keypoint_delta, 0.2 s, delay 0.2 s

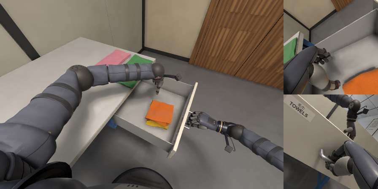R 271 614 298, -56 77 31, -67 -64 37, 0, tips 17 42 124, 21 51 126, 6 44 123, -12 48 121, -27 59 109. L 106 527 494, -2 100 -7, -29 -7 -96, 63, tips 15 -8 124, 21 -86 125, 4 -86 125, -12 -86 122, -28 -89 109. Base. Head 12 50. Camera 1280, 0 77 64, 100 0 0

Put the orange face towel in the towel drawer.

R498498493499500501499500501t503530484i498481491m499496498r501497498l501500500 L500500495502500504499499495t500500500i500500500m500500500r500500500l500500500 B504500501
